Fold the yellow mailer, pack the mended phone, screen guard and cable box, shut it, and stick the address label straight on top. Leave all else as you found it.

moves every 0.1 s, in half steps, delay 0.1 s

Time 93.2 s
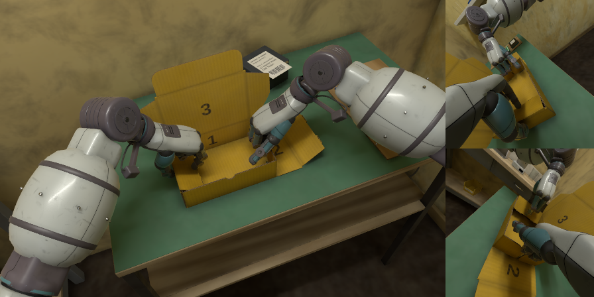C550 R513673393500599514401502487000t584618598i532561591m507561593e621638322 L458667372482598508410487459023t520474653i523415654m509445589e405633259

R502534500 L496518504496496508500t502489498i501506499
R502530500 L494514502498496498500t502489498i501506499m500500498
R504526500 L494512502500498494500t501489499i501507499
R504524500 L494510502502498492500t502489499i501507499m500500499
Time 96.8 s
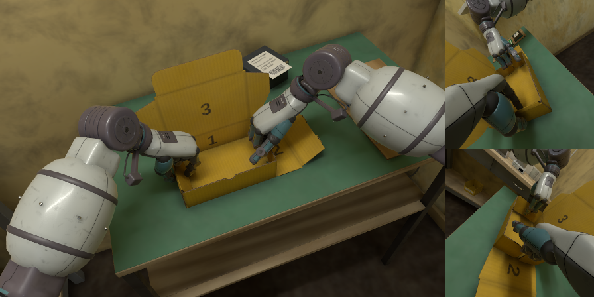C550 R514672393501599513401503488000t584618598i533563591m507562594e621638322 L455670371483598507414489451006t521461653i524423655m508446590e403634255

Ri500500501 Lt501494499i500504499m500500496
Lt502486496i502513496m500500496
Rm500500503 Lt503475491i504525491
Lt504467487i505533486m500500496
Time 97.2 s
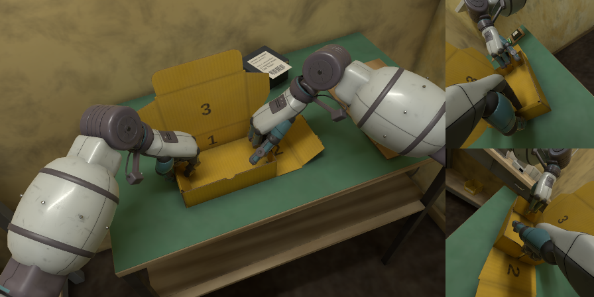C550 R514672393501599513401503488000t584618598i533562590m507562594e621638322 L454670370483598507414489451004t521459653i524424654m509445584e403634255

Lt504468487m500500496
Lt504468487
Li502531486m500499497
Ri499500501 L500504502502502494500t502469487
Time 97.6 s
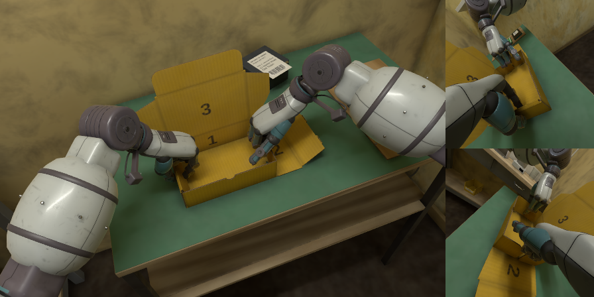C550 R513672393501599513401503487000t584618598i533562590m507562594e621638322 L454670371483598507414489450001t522457652i528425654m509445580e403634255

L498504502509504484500
L496502502513504476500
L494500502513504474500
Ri500499501 L494500502513504474500
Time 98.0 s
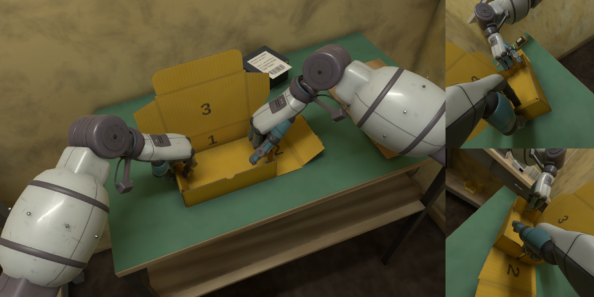C550 R513672393501599513401503488000t584618598i532562590m507562593e621638322 L454670370497599514412505452000t520456652i526426654m509445579e402637248

L494500502515504474500
Rm500501503 L498498502
Ri500500501 L502496504500502498500
L504496506
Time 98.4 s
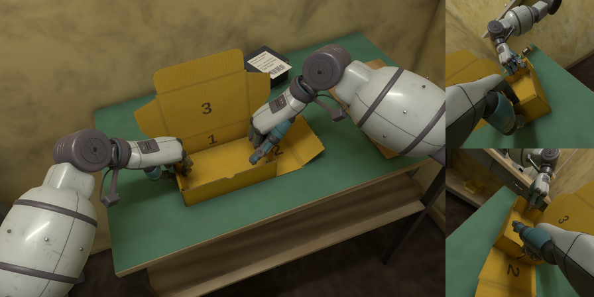C550 R513672393501599513401503488000t584618598i532561590m507562593e621638322 L453669370507598520413516454000t520454651i526426654m509445579e402639244

Ri500501501 L504498506498500502500
L502502504
hold
hold
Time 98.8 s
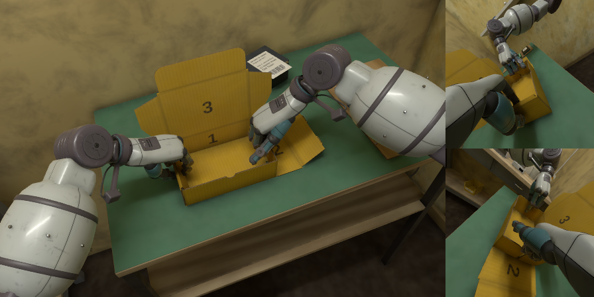C550 R514672393501599513401503488000t584618598i532562590m507562593e621638322 L453669370506598519413515453000t520454651i526426654m509445579e402638245

Lt503481494i502521492
Lt500496499i500505499
L502502504498500504500t500501500i500499500
L506504504492500514500
L508508506487498524500
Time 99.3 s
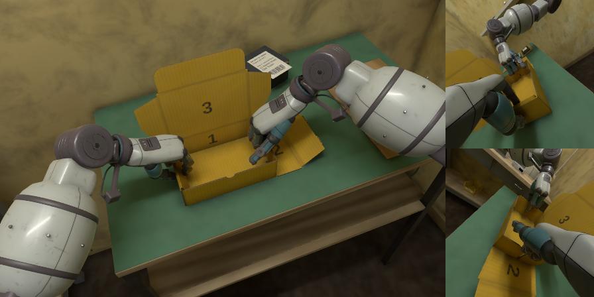C550 R513672393501599513401503488000t584618598i532562590m507562593e621638322 L454669370504598518412512453003t519457652i526423655m509445579e402637247

L508516508483496531500
L506518508483494529500
L504514506489496518500t501496499
Ri501501502 Lt501495498
